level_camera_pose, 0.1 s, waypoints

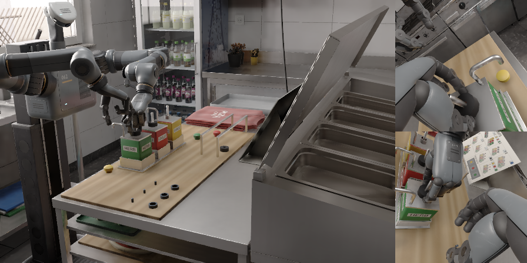R -278 415 1427, -2 100 -1, 88 3 48, 36, tips 17 21 124, 26 73 125, 6 73 125, -13 40 66. L -234 494 1558, 1 100 1, 28 -1 96, 18, tips 16 -22 123, 26 -69 125, 6 -44 66, -13 -41 58. Base. Camera 649, -1 31 95, 100 2 0
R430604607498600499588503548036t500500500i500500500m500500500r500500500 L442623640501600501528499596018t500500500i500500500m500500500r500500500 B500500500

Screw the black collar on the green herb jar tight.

R431604607498600500588502548036t500501500 L441624639500600501572499569004t502489498i499511497m500500497r500499499
